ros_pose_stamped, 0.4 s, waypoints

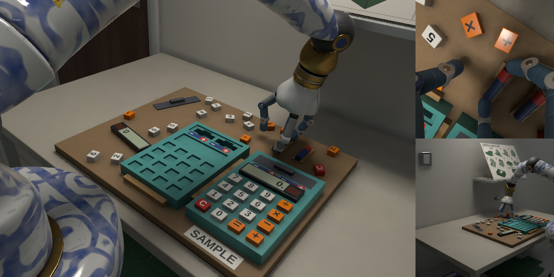R 630 -49 841, 0 26 -97, -1 -97 -26, 58, tips 0 -36 147, 32 18 146, -32 18 146. Base. Camera 17 -328 1252, 66 51 -55, 64 -77 5
pose: {position: {x: 0.6300, y: -0.0488, z: 0.8408}, orientation: {x: -0.991, y: 0.006, z: 0.000, w: 0.131}}
gripper: {position: 0.0577}
thumb: {thumb_x: 0.0000, thumb_y: -0.0362, thumb_z: 0.1466}
index: {index_x: 0.0321, index_y: 0.0185, index_z: 0.1462}
middle: {middle_x: -0.0323, middle_y: 0.0184, middle_z: 0.1462}
base: {forward: 0.0000, left: 0.0000, turn_left: 0.000}

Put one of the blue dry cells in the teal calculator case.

pose: {position: {x: 0.6301, y: -0.0491, z: 0.8438}, orientation: {x: -0.992, y: 0.001, z: 0.001, w: 0.129}}
gripper: {position: 0.0479}
thumb: {thumb_x: 0.0000, thumb_y: -0.0350, thumb_z: 0.1462}
index: {index_x: 0.0297, index_y: 0.0173, index_z: 0.1467}
middle: {middle_x: -0.0300, middle_y: 0.0173, middle_z: 0.1467}
base: {forward: -0.0001, left: 0.0001, turn_left: 0.000}
